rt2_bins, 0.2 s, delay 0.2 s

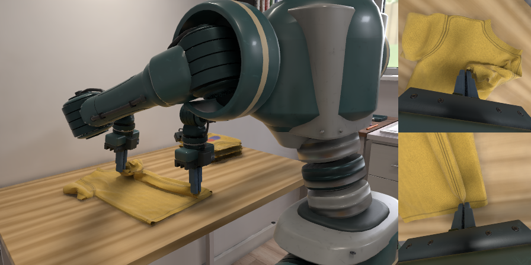R 318 46 833, 0 1 -100, 11 -99 -1, 2. L 586 135 847, 16 8 -98, 38 -92 -1, 3. Base. Camera -305 561 1186, 74 -63 -23, -65 -76 -2

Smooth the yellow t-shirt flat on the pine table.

0 129 123 134 126 128 128 246 126 116 138 127 127 122 246 128 128 128
